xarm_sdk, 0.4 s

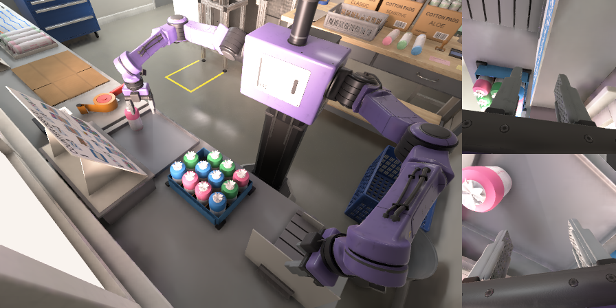R 421 -465 161, 0 1 -100, -67 75 1, 75. L 609 328 271, -2 -33 -95, 100 -6 0, 45. Base. Camera 829 268 808, -53 -35 -77, -59 81 5
right.set_servo_cartesian([421.2, -465.2, 160.6, 179.6, 0.5, -138.2])
right.set_gripper_position(682)
left.set_servo_cartesian([609.4, 328.2, 271.3, -179.9, 19.0, 86.6])
left.set_gripper_position(405)
base.move(0.0, 0.0, 0.0)

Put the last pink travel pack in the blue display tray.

right.set_servo_cartesian([425.8, -556.0, 154.6, 179.9, -0.1, -138.3])
left.set_servo_cartesian([609.7, 328.4, 271.1, -179.9, 19.0, 86.6])
base.move(0.0, 0.1, 0.0)
